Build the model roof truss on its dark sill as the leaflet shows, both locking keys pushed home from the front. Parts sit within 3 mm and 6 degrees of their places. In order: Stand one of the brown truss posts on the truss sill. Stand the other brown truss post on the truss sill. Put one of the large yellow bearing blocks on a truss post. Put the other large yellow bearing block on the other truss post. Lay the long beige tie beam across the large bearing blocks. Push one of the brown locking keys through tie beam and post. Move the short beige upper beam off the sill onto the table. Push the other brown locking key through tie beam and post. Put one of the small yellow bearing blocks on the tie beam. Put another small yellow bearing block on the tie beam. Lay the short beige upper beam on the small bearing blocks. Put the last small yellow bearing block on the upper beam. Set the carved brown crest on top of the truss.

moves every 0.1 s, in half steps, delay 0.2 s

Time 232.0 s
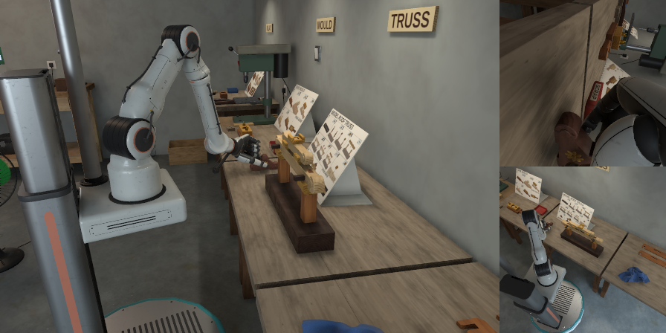C522 R512645619586549514484500599023t522535676i522598678m509562606r486557593l470555584e444513544

Rt499510500i500489500
Rt500502499i500495498m500500499
Rt501508497i502490496m500500496r500501497l500501497
Rt502515495i503485494m500499495r500500496l501500496
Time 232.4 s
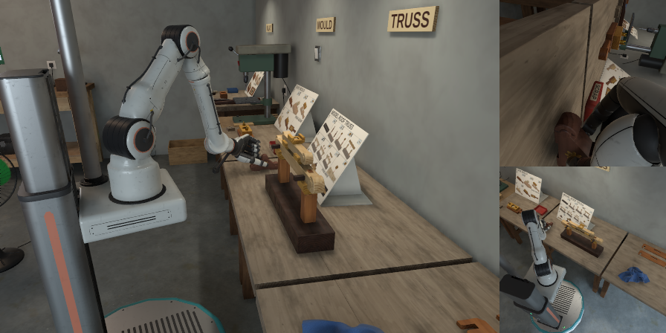C522 R512645619586549514484500599009t521544677i522588679m509562606r486557593l470555584e444513544

Rt502517495m500500495r500500496l501501496
Ri502486496m500500495r500500496l501501496
Rm500500495r500500496
Rm500500496r500501496l500501497
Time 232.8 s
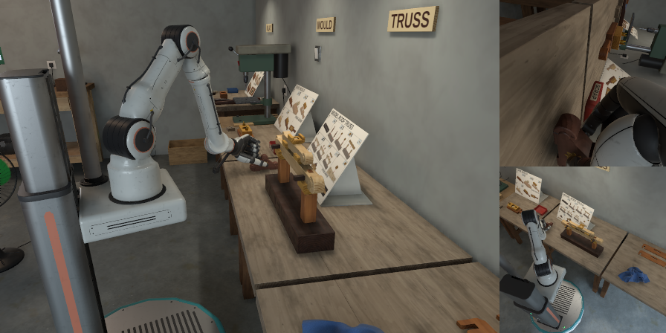C522 R512645619586549514484500599008t522545676i523586677m509562600r486557589l470556580e444513544

Rm500500496r500501496l500501497
Rm500500496r500501496l500501497
R499486499m500500496r500501496l500501497
R499466499m500501496r499501497l500501497
